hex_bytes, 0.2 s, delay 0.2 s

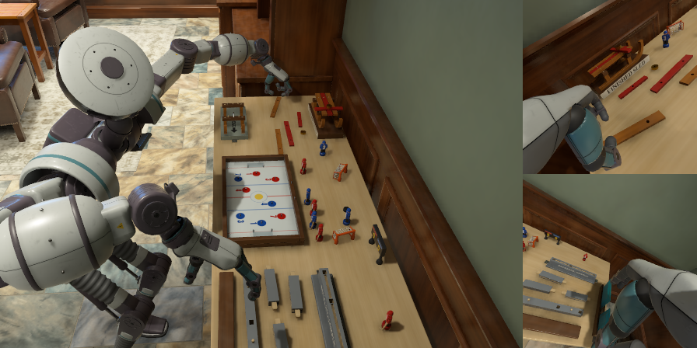R -74 776 585, 0 100 0, 99 0 -16, 119, tips 21 -14 152, 30 130 154, 6 130 155. L 102 1073 1965, -2 100 -8, -98 -1 21, 21, tips 24 -29 133, 25 -87 135, 9 -55 93. Base. Camera 1127, 1 63 78, 100 -2 0

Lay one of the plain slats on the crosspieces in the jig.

800800800800800800000800800800800800800800800800801803809800800800D21800800800800800800800800800800800800
